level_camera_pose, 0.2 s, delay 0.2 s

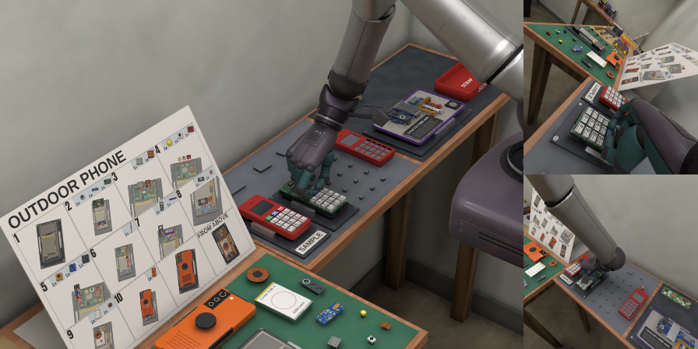R 77 1040 1389, -5 100 -5, -65 -7 -75, 3, tips 18 33 106, 19 59 108, 7 43 66, -10 41 59, -21 40 53. Base. Camera 1071, -1 58 81, 100 2 0
R519760597495600495435493425003t500500500i500500500m500500500r500500500l500500500 B500500500

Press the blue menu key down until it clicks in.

R519760597495600495431493428000t501504499i500497499m500501499r500501500l501500499
